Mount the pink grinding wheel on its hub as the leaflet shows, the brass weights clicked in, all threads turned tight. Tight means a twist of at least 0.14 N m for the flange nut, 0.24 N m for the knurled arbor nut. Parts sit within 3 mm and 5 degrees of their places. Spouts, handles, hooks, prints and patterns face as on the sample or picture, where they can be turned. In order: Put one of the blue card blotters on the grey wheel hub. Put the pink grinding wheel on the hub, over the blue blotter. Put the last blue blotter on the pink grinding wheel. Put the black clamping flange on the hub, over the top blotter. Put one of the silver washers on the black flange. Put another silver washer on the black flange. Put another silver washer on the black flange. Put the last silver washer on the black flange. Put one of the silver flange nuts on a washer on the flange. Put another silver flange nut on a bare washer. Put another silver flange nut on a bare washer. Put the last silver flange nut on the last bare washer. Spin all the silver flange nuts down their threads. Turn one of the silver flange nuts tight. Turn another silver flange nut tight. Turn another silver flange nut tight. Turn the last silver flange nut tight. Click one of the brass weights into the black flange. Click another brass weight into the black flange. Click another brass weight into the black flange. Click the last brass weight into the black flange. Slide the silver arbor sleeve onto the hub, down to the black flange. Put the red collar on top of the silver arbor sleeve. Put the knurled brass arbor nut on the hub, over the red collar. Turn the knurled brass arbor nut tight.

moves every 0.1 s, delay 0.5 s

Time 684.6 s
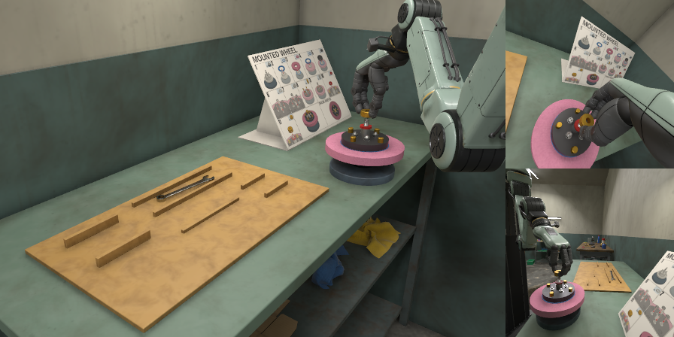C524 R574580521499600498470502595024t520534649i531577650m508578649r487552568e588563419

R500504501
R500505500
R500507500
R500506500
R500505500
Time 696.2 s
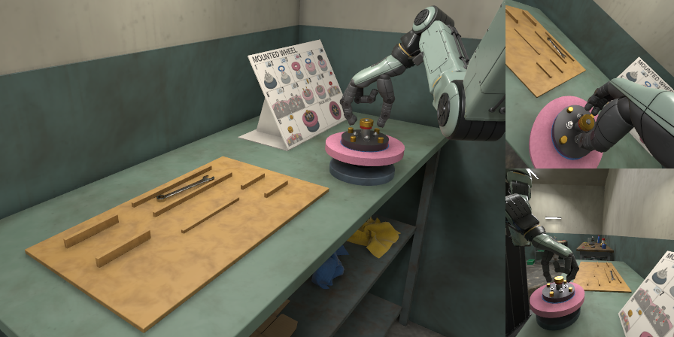C524 R573587521500600500408500540051t518519649i531589650m508589650r487548580e595555432

hold
R494500502
R487499503
R483499498
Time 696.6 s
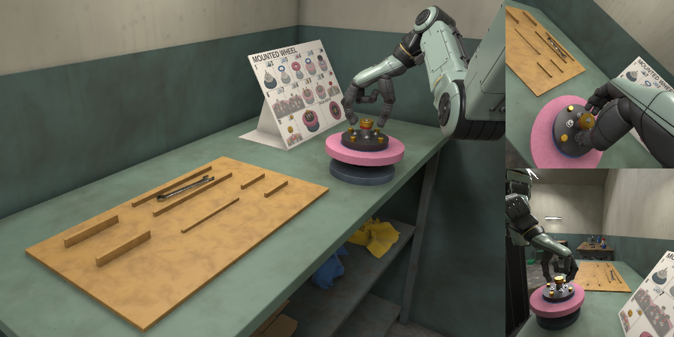C524 R574587521500600500408500540048t519522649i531589650m508589650r487548580e595555432

R483500492
R481501494501499500500t501506500
R479500501t501509499
R481500510t499511499
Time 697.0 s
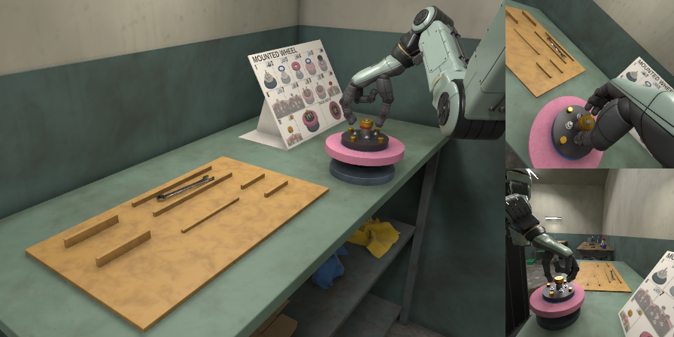C524 R572587522500600500408500540048t519522649i531589650m508589650r487548580e595554432

R488500518t497512499
R498500521t494509499
R507500520t493504499
R515500514500499501500t494499500
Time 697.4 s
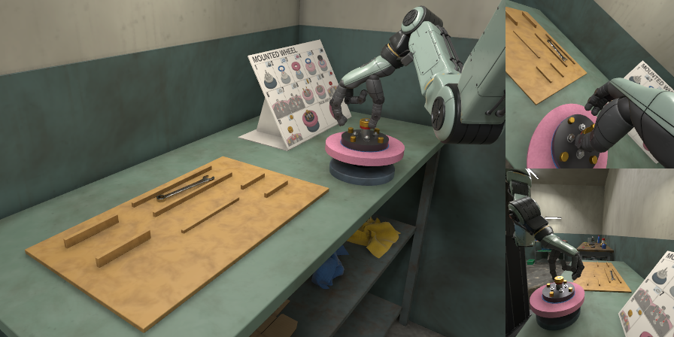C524 R567587520500600500408500539055t520515649i531589650m508589650r487548580e592556431

R519500507t496496500
R520501498t497493501
R518500490t499491501
R511501483500499500500t502490501
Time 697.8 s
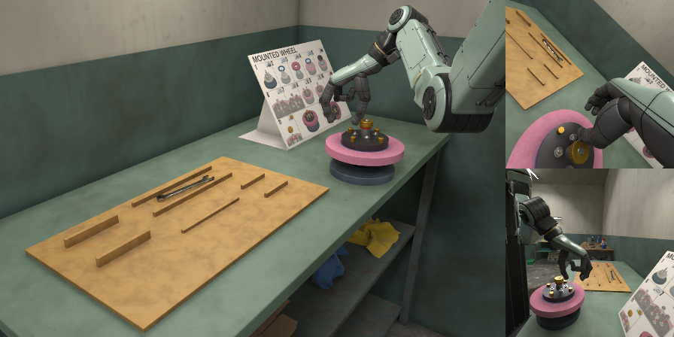C524 R561587526500600500408500539040t522530648i531589650m508589650r487548580e590552435

R506501480t505490501
R508500482t509492502
R510499488t509498501
R508500495t503501500
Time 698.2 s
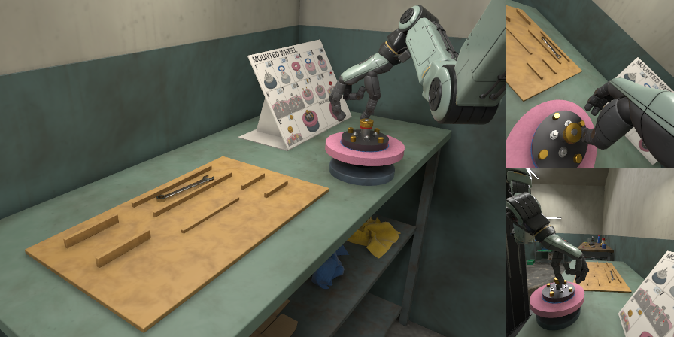C524 R569587528500600500408499538039t514531647i531589650m508589650r487548580e593550438

Rt500504500
hold
hold
hold
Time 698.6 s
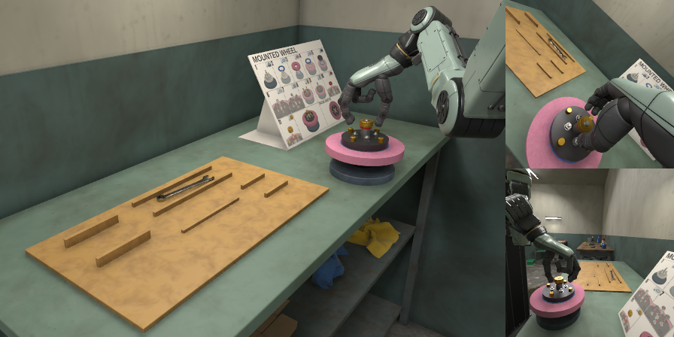C524 R573587521499600501407499538051t519519649i531589650m508589650r487548580e595554433

hold
hold
hold
Rt500504500i500497500m500496500
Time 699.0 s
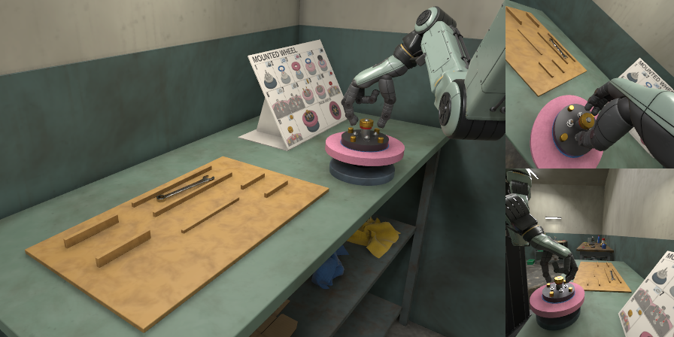C524 R574587521499600500407499538048t520522649i531589650m508589650r487548580e596555432

Rt500505500i500495500m500495500
Rt500505500m500495500
Rt500505500i500496500m500495500
Rt499505500i500495500m500495500
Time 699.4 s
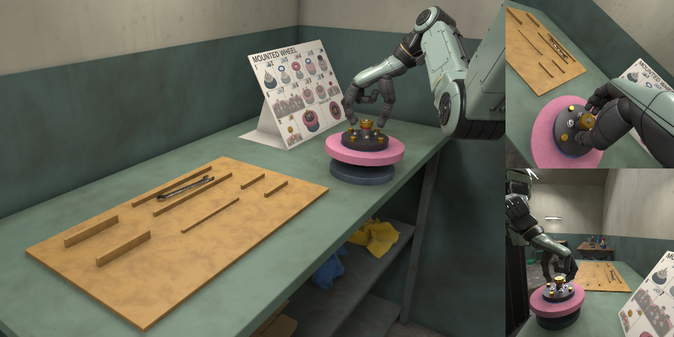C524 R574587521499600500407499538048t520522649i531589650m508589650r487548580e596554432

Rt499505500m500495500
Rt500505500i500495500m500495500
Rt500505500i500495500m500495500
Rt500500499m500500499
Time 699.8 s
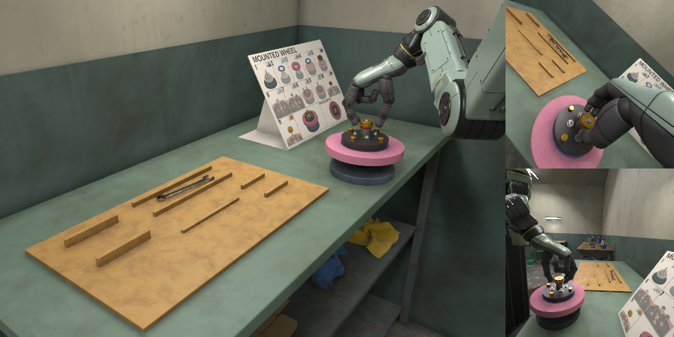C524 R574587521499600500407499538038t520527649i531585650m508584650r487548580e596554432

Rt500506498i500498499m500497498
R500500500t501516496i499495498m500492497r500500497
Rt502524493i499491497m499488496r500500496
R500499500500509499500t502519495i499492498m499491497
